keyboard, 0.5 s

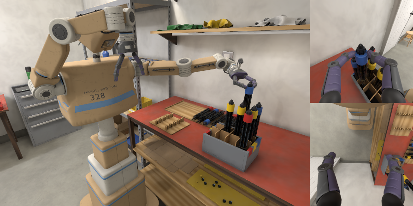R -120 179 770, 0 100 0, 74 0 67, 126, tips 0 -74 146, 0 74 147. L 451 266 807, 9 28 -95, -100 0 -9, 25, tips 0 21 145, 0 -21 146. Base. Camera 1447, -1 39 92, 100 4 0

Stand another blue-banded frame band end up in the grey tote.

L> f73 x15
